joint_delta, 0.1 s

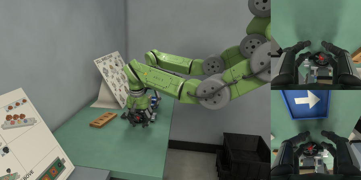R joints 9 5 40 53 151 127 -54, 542 -203 831, -1 27 -96, -100 -5 0, 29, tips 19 -23 146, 18 22 147, -18 22 146, -18 -22 146. L joints -17 8 32 62 54 -117 -117, 530 -9 830, 1 -27 -96, 100 7 -1, 27, tips 18 22 147, 18 -21 147, -18 -22 146, -18 22 146. Torso joints 736. Base. Camera 254 813 1245, 32 -90 -29, -94 -34 -1

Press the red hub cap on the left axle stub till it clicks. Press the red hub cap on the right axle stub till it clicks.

R495499500501504502500499t500500500i500500500m500500500r500500500 L492506498496499506502501t500500500i500500500m500500500r500500500 B500500500
